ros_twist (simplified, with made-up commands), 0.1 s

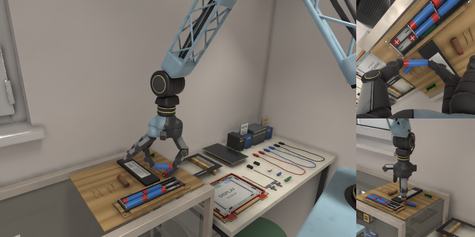R 641 46 68, 4 3 -100, 78 63 5, 61, tips 0 -43 176, 30 126 155, 0 42 178, -30 126 155. Camera 106 544 465, 65 -69 -31, -73 -69 1

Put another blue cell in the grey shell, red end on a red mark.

twist: {linear: {x: -0.134, y: 0.039, z: 0.002}, angular: {x: 0.04, y: -0.05, z: 1.53}}
gripper: {position: 0.046}
thumb: {thumb_x: 0.000, thumb_y: 0.000, thumb_z: 0.000}
index: {index_x: 0.000, index_y: 0.000, index_z: 0.000}
middle: {middle_x: 0.000, middle_y: 0.000, middle_z: 0.000}
ring: {ring_x: 0.000, ring_y: 0.000, ring_z: 0.000}
